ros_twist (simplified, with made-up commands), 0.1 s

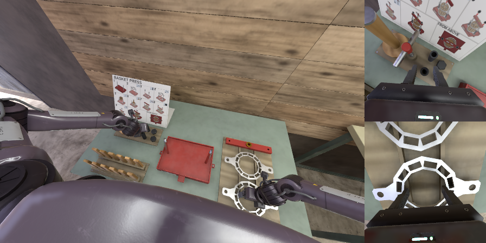R 275 -295 27, 0 0 -100, 0 -100 0, 86. L 471 376 104, 45 21 -87, 42 -91 0, 42. Base. Camera 125 19 791, 56 15 -82, 26 -97 0

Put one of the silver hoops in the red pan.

right_twist: {linear: {x: 0.000, y: 0.000, z: 0.000}, angular: {x: 0.00, y: 0.00, z: 0.00}}
right_gripper: {position: 0.110}
left_twist: {linear: {x: 0.000, y: 0.000, z: 0.000}, angular: {x: 0.00, y: 0.00, z: 0.00}}
left_gripper: {position: 0.042}
cmd_vel: {linear: {x: 0.000, y: 0.000}, angular: {z: 0.00}}
